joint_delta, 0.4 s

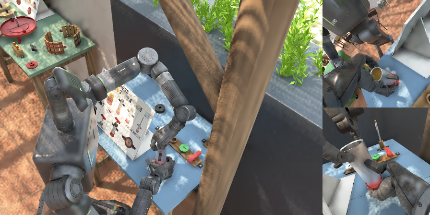R joints 30 23 -71 103 23 -30 81, 348 137 29, -21 79 -58, 97 26 -1, 52, tips 15 14 124, 24 81 126, 7 81 125, -10 43 56, -22 41 51. L joints 102 36 -115 98 134 -81 -109, 347 143 158, 0 0 -100, 93 37 0, 40, tips 16 -19 124, 24 -74 125, 5 -75 125, -10 -41 62, -21 -40 56. Torso joints 381. Base. Camera 298 -715 1352, 3 68 -74, 100 -3 2

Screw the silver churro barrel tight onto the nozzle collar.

R500500500500501499500485t502536490i498482497m499481496r500500500l500500500 L491474512487482452441485t501464488i498518496m501518494r500500497l500500497 B500500500
